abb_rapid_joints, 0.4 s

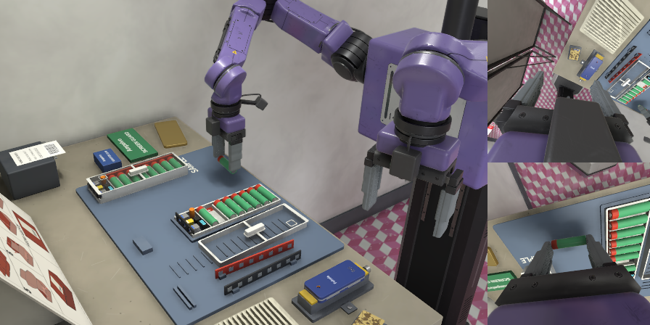R joints 147 61 28 120 82 85 -158, 431 -304 866, 0 -1 -100, 9 100 -1, 65. L joints 145 38 47 85 -13 -112 84, 521 255 1068, 0 0 -100, 27 -96 0, 94. Torso joints 646. Base. Camera 1071 599 1505, -52 -68 -51, -80 61 0
T_ROB_R: MoveAbsJ [146.6,61.2,28.0,119.7,82.4,85.1,-157.5], vmax, fine, tool0;
T_ROB_R: g_MoveTo 64.9;
T_ROB_L: MoveAbsJ [144.9,38.3,46.8,85.1,-13.4,-112.1,83.6], vmax, fine, tool0;
T_ROB_L: g_MoveTo 94.0;
Set_torso [646.1];
Set_base [0.0,0.0,0.0];

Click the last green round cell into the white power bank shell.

T_ROB_R: MoveAbsJ [127.7,38.0,44.2,98.6,94.6,80.7,-156.7], vmax, fine, tool0;
T_ROB_R: g_MoveTo 54.9;
